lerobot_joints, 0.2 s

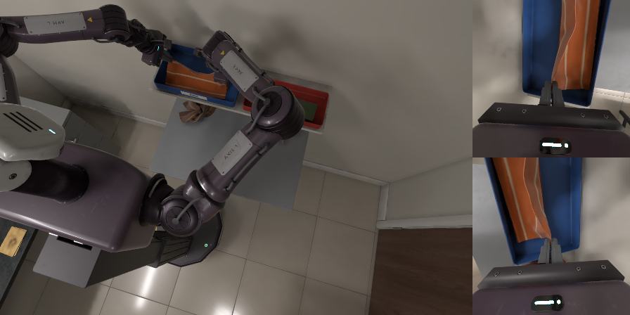R joints 119 32 -127 94 -52 8 62, 607 -150 1203, 34 11 -93, 94 1 35, 2. L joints 112 28 -117 91 -53 6 64, 605 76 1204, 34 -21 -92, -94 0 -34, 2. Torso joints 941. Base. Camera 62 -351 2041, 27 8 -96, 28 -96 0
{"right_j1.pos": 119.1, "right_j2.pos": 31.9, "right_j3.pos": -127.1, "right_j4.pos": 94.2, "right_j5.pos": -51.5, "right_j6.pos": 7.9, "right_j7.pos": 61.6, "right_grip.pos": 2, "left_j1.pos": 112.2, "left_j2.pos": 27.7, "left_j3.pos": -117.2, "left_j4.pos": 91.4, "left_j5.pos": -53.0, "left_j6.pos": 6.2, "left_j7.pos": 64.1, "left_grip.pos": 2, "t1.pos": 941.1, "forward.pos": 0.0, "left.pos": 0.0, "turn_left.pos": 0.0}

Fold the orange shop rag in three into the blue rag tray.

{"right_j1.pos": 115.6, "right_j2.pos": 31.6, "right_j3.pos": -125.4, "right_j4.pos": 91.1, "right_j5.pos": -51.0, "right_j6.pos": 6.2, "right_j7.pos": 59.5, "right_grip.pos": 3, "left_j1.pos": 110.4, "left_j2.pos": 26.4, "left_j3.pos": -118.0, "left_j4.pos": 88.6, "left_j5.pos": -51.2, "left_j6.pos": 5.1, "left_j7.pos": 62.7, "left_grip.pos": 2, "t1.pos": 941.9, "forward.pos": 0.0, "left.pos": -0.1, "turn_left.pos": 0.0}
